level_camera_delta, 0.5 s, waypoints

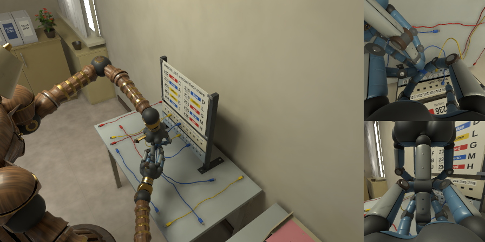R -119 1024 955, 21 -30 93, 74 67 5, 12, tips 0 -15 179, 16 0 179, 0 16 180, -16 0 180. L -113 1020 987, 7 95 30, -97 0 23, 9, tips 0 14 162, 116 0 177, 0 -15 161, -116 0 177. Base. Camera 2049, 1 65 76, 100 -2 0

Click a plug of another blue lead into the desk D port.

R500501500500500500488t500507496i490500495m500489495r511500495 L500500500500499500491t500492495i501500499m500513491r499500500 B500500500
